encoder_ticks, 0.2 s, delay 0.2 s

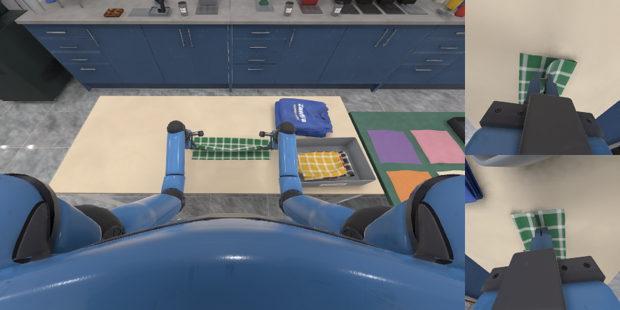R joints 3 14 87 6 -90 87, 564 -222 83, 19 9 -98, -98 1 -19, 2. L joints 5 15 86 6 -90 85, 566 235 83, 19 -8 -98, 98 0 19, 13. Torso joints 756. Base. Head 0 62. Camera 94 0 863, 47 0 -88, 0 -100 0
2086,2207,3037,2112,1022,3039,2,2103,2216,3027,2112,1018,3019,13,756,0,0,2048,2049,2754

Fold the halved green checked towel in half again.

2082,2289,3010,2114,1049,3047,0,2101,2297,2999,2122,1046,3026,7,756,0,0,2048,2050,2754
